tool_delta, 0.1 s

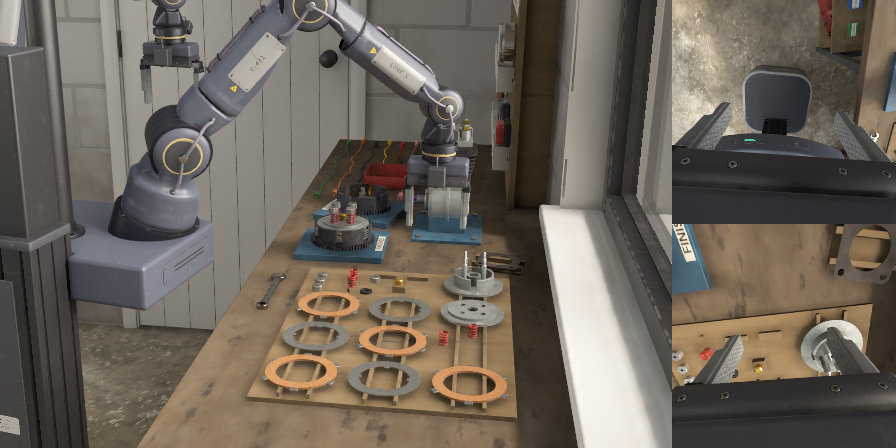R 192 552 1703, 0 100 0, 98 0 -18, 90. L -347 377 1996, 0 100 0, 94 0 -33, 110. Base. Camera 668, 0 31 95, 100 0 0

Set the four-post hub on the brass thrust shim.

R465539503499500498500 L500500500500500500500 B500500500
